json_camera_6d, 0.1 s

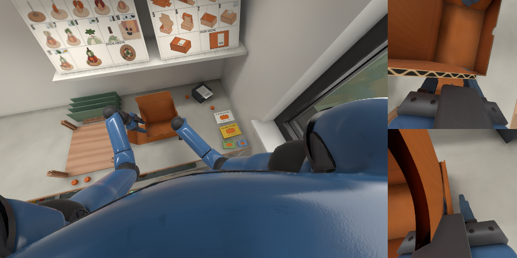R -95 -41 909, -4 -7 100, 96 -29 2, 33. L -325 -15 843, 40 29 87, 28 87 -42, 58. Base. Camera 830, 0 -45 -89
{"right": {"position": [-0.095, -0.041, 0.909], "rotation": [-0.285, -0.956, -0.077, 0.958, -0.287, 0.024], "gripper": 0.033}, "left": {"position": [-0.325, -0.015, 0.843], "rotation": [0.874, -0.408, -0.264, 0.277, 0.865, -0.418], "gripper": 0.058}, "base": [0.000, 0.000, 0.000]}

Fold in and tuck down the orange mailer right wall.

{"right": {"position": [-0.086, -0.043, 0.912], "rotation": [-0.300, -0.951, -0.074, 0.954, -0.300, -0.002], "gripper": 0.032}, "left": {"position": [-0.323, -0.004, 0.853], "rotation": [0.877, -0.408, -0.252, 0.274, 0.858, -0.435], "gripper": 0.059}, "base": [0.000, 0.000, 0.000]}
